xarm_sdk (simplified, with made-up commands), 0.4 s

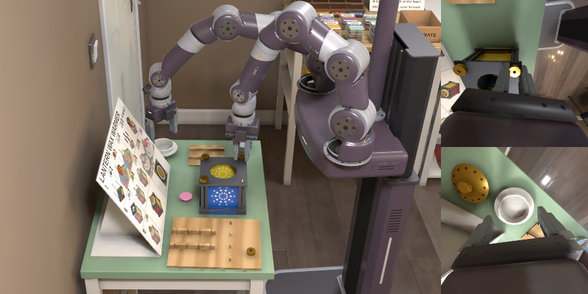R 565 -214 70, 0 0 -100, -74 -67 0, 92. L 327 14 132, 0 0 -100, -96 27 0, 22. Base. Camera 552 1551 1213, -9 -82 -56, -100 9 1
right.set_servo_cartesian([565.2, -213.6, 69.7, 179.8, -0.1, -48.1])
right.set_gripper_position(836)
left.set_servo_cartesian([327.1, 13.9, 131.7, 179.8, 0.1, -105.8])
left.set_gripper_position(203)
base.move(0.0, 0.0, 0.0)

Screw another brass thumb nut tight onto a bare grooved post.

right.set_servo_cartesian([565.3, -213.3, 69.7, 179.8, -0.1, -48.1])
left.set_servo_cartesian([327.9, 14.3, 132.0, 179.8, 0.0, -154.9])
left.set_gripper_position(150)
